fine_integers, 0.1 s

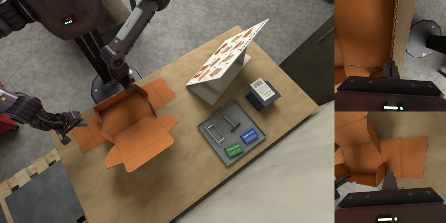R 514 -235 977, 0 33 -94, 1 -94 -33, 0. L 449 37 925, 0 1 -100, -100 -1 0, 3. Base. Camera 905 -22 1786, -26 18 -95, 55 84 1
51429,-23475,97673,-28058,-84,56,0,44854,3696,92549,-22291,22052,29,258,0,0,0

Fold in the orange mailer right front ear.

52566,-28040,97478,-27343,-75,59,0,44791,3671,92335,-22379,22140,-30,42,18,-2,-1
